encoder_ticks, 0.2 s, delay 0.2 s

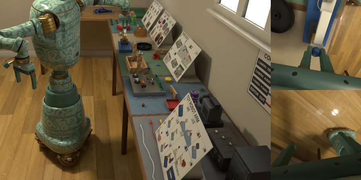R joints 107 132 -90 107 -137 123 -137, 126 -639 247, 1 1 -100, -94 35 0, 110. L joints 69 89 -72 68 121 -97 -64, 344 689 187, -1 2 -100, -95 -31 0, 21. Torso joints 346. Base. Camera 907 -1808 982, -15 86 -50, 98 20 6
3267,3545,1022,3271,491,3451,490,110,2831,3063,1227,2818,3429,946,1321,21,346,0,0,2048

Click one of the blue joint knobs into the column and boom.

3266,3545,1023,3269,492,3451,488,110,2834,3066,1232,2826,3434,932,1329,12,345,0,0,2048
